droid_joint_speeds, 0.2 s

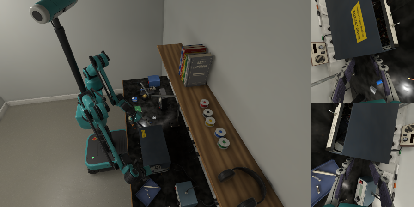R joints 65 66 128 44 94 19, 471 -707 135, 60 36 -72, 77 0 64, 50. L joints -57 49 152 -24 52 148, 471 -347 137, 60 -34 -72, -77 0 -64, 50. Torso joints 281. Camera 379 -1183 1278, 13 69 -72, 98 -18 0

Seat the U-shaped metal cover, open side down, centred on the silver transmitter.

[0.00, 0.04, 0.03, 0.00, 0.00, 0.00, 0.57, 0.00, 0.06, 0.04, 0.00, 0.00, 0.00, 0.57, 0.000]
